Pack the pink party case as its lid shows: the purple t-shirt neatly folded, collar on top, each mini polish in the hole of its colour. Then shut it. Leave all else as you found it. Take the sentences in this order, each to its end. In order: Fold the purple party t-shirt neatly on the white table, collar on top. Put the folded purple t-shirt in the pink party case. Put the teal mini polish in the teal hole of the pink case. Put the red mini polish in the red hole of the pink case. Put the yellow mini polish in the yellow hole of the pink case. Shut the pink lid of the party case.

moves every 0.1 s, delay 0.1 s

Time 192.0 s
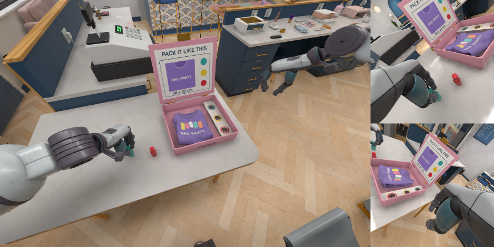C551 R595600381500600500423500564025t521535654i530581655m506581654e669534268 L439630322500600500491500400010t522457653i530428654m505425655e342569229 E480552

L502484502
L504485503500499500500
L507487505499498500500
L511488508
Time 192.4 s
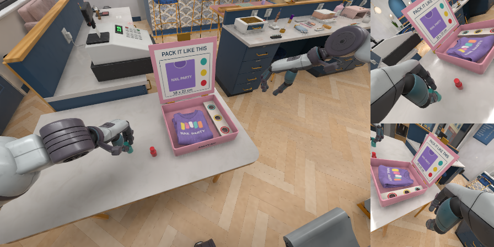C551 R595600381500600500423500564025t521535654i530581655m506581654e669534268 L440623323500600500492500400010t522457653i530428654m505425655e342566232 E480552

L516488511500498500500
L521489513500497500500
L525490515500497501500e515504538
L528491517500497501500e517503541
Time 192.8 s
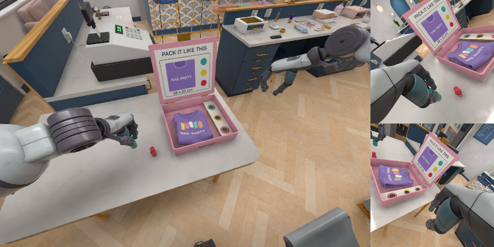C551 R595600381500600500423500564025t521535654i530581655m506581654e669534268 L447619327500600500496500400010t522457653i530428654m505425655e347568244 E480552

L530491519e520504542
L531492519500498500500e523506541
L531494520500497500500e525506540
L530495520501497500500e526505538
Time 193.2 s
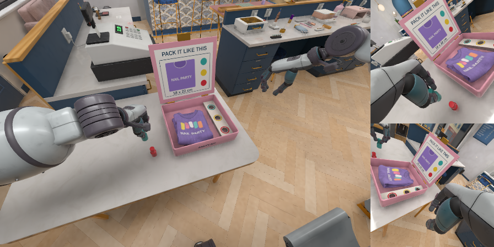C551 R595600381500600500423500564025t521535654i530581655m506581654e669534268 L459615335500600499499499400010t522457653i530428654m505425655e356570261 E480552

L529497519501497500500e526505535
L528498518500497500500e526505533
L527498518500496500500e526504531
L527499518501496500500e527504530
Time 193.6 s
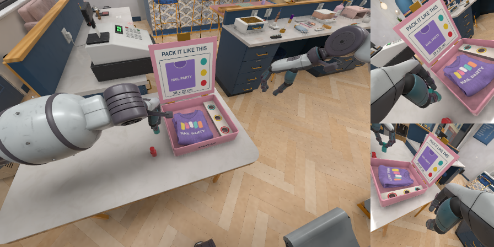C551 R595600381500600500423500564025t521535654i530581655m506581654e669534268 L472614344500600499504499400010t522457653i530428654m505425655e366572275 E480552

L527499519501496500500e527503528
L527498520501497500500
L527498520500497500500
L527499520500496500500
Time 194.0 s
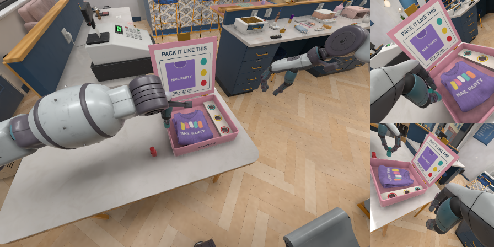C551 R595600381500600500423500564025t521535654i530581655m506581654e669534268 L481614351500600500509500400010t522457653i530428654m505425655e377573286 E480552

L528499521501496500500e531501525
L528499521501496500500m501506497e530499524
L527499520501496501500t499493498e530499522
L526499520501496500500i499503499e531500521
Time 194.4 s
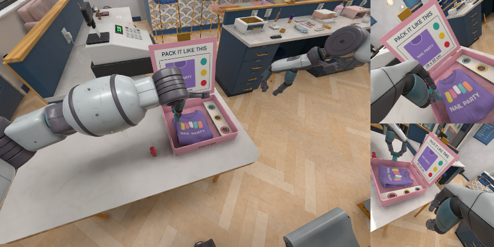C551 R595601381500600500423500564025t521535654i530581655m506581654e669534268 L494613360500600500515500401010t522457653i530428654m506425655e390573296 E480552

L526499521501497500500t499492498e530499519
L526500521500497500500m500506498e530500518
L526498521500496500500e531498517
L526500520501496500500e531499515
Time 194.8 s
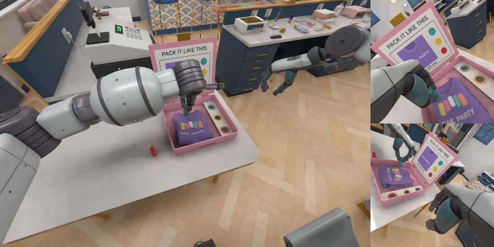C551 R595600381500600500423500564025t521535654i530581655m506581654e670534268 L503613368500600499519500402010t522457653i530428654m506425655e403573303 E480552

L525499520501496500500e530498514
L525500520501497500500e530499513
L525501521501497500500e530498513
L525501522501497500500e532498512
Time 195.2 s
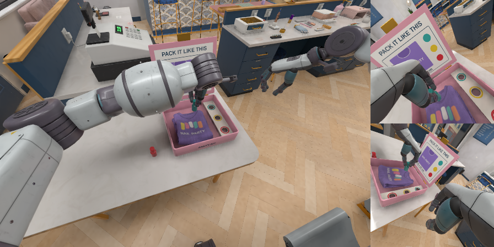C551 R595601381500600500423500564025t521535654i530581655m506581654e669534268 L513613376500600500524500403010t522457653i530428654m505425655e415572309 E480552

L526502523501496500500e533498511
L526503523501496500500e532492511
L525505522501497500500e529480513
L523505522501497500500e526472513
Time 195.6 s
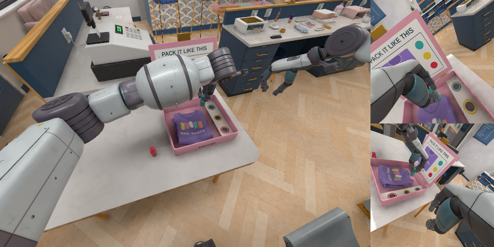C551 R595600381500600500423500564025t521535654i530581655m506581654e669534268 L524615385499600500530500404010t522457653i530428654m505425655e428568314 E480552

L521506520501497500500e526474512
L519506518501497499500e525486508
L516507515501497499500e523495505
L513507513500497499500e520501502
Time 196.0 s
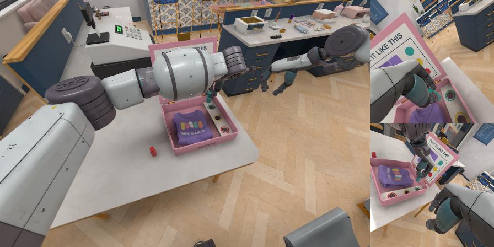C551 R595601381500600500423500564025t521535654i530581655m506581654e669534268 L532617393500600500534500406010t522457653i530428654m505425655e439561318 E480552

L510508510500497500500
L507508507
L505510505501499500500
L503513504
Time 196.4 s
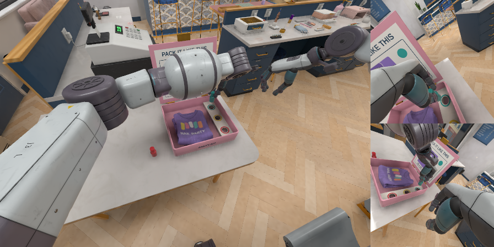C551 R595601381500600500423500564025t521535654i530581655m506581654e669534268 L536621397499600499537500407010t522457653i530428654m505425655e445563318 E480552

L502517503
L501518502
L501517501e503514497
L500511500e502512497
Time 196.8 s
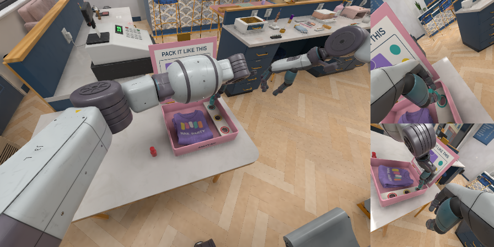C551 R595601381500600500423500564025t521535654i530581655m506581654e669534268 L537627398500600500537500407010t522457653i530428654m505425655e447567317 E480552

hold
hold
hold
hold
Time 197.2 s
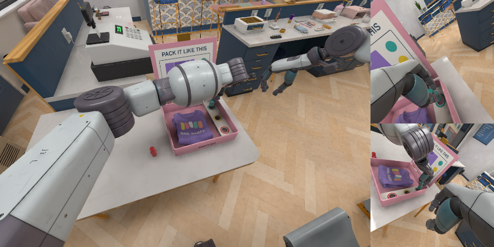C551 R595601381500600500423500564025t521535654i530581655m506581654e669534268 L537629398500600500537500407010t522457653i530428654m505425655e447569317 E480552

L501500500
L501501499
L501502498
L500502498
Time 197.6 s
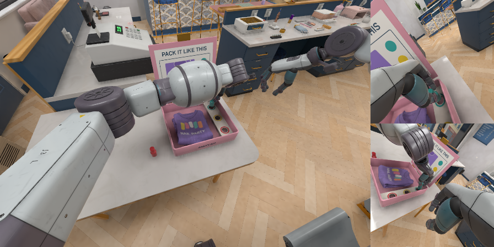C551 R595601381500600500423500564025t521535654i530581655m506581654e669534268 L538630398500600500537500407010t522457653i530428654m505425655e447569316 E480552

L500503498
L500504498
L500504499
L500504500
